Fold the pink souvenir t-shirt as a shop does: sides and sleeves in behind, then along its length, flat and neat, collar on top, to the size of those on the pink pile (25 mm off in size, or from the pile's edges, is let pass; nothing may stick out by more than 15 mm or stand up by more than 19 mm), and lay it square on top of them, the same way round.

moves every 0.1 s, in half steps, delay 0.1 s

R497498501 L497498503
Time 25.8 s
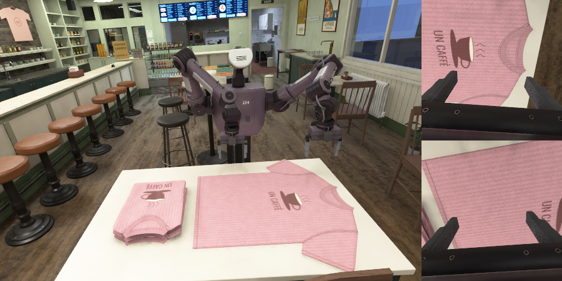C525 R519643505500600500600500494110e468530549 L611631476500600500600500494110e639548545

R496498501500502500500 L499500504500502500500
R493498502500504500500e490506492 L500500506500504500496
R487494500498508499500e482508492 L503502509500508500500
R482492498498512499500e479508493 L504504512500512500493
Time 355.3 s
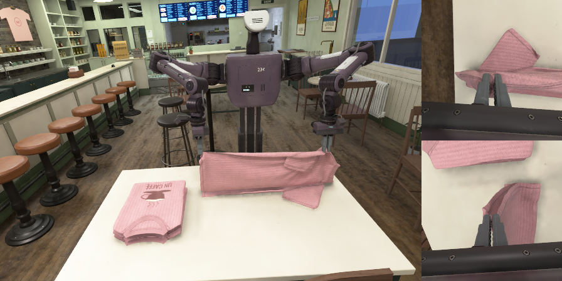C525 R482625483500599489499511599003e439532547 L621632484500599489400500499007e672537539

R499532466494500500500e508526475 L501532466494500500500e490530478
R501532466494500500500e508530477 L501532466494500500500e490530478
R500534468494500500500 L501532466494500500500
R499532466494500500500 L501532466494500500500
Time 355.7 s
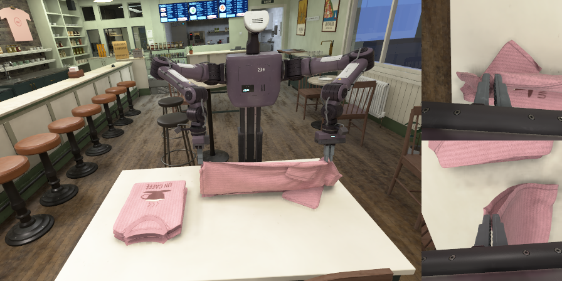C525 R482633475500599485499515599003e440538542 L621639476500599485400500499007e670543534

R498532468494500500500 L501534466494498500500
R500532468 L500532468494500500500
R501530473496500499500 L501528473
R501526477496500501500 L499526477496500499500
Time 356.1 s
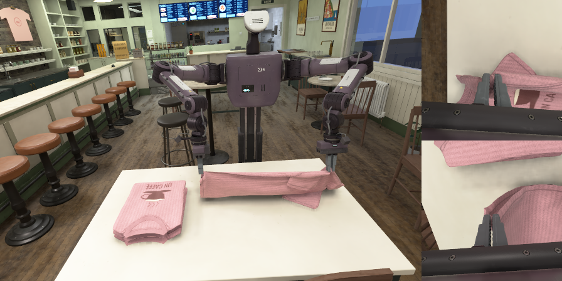C525 R482640467500598481499519598003e443542537 L621647468500598480400500499007e667546530

R500520481496500501500 L500520481
R499516485 L501516485497500501500
R499510491498500499500 L501510490
R499506496 L499506496498500499500
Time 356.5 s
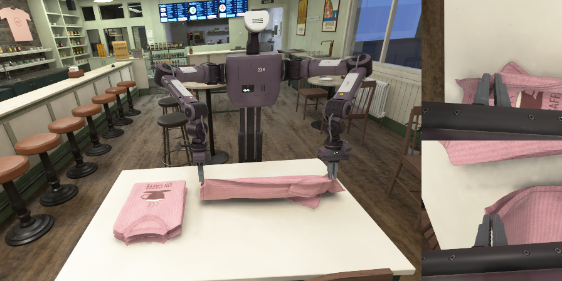C525 R482645462500598479499521598003e446544534 L621652463500598479400500499007e665548527

hold
R500498500498500499500
R501498503 L501498503
hold
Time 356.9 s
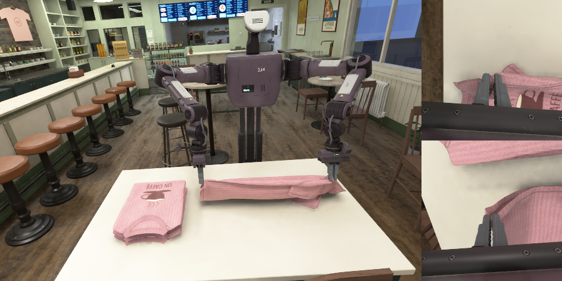C525 R482646461500598478499522598003e446545533 L621653462500598478400500499007e664549526

hold
hold
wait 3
R498500499 L498500499
R498506493 L499504496
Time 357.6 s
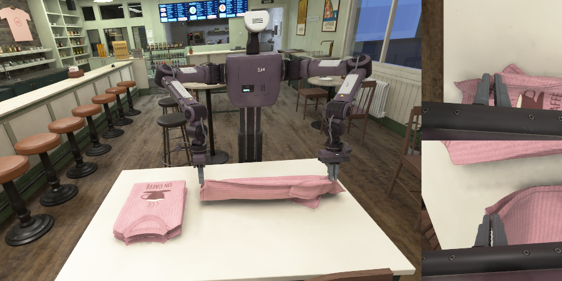C525 R482646461500598478499522598003e446545533 L621653462500598478400500499007e664549526

R498514487499500502500 L499512491
R499522483 L500520487
R499528479 L501526484
R500532475498500499500 L500530481
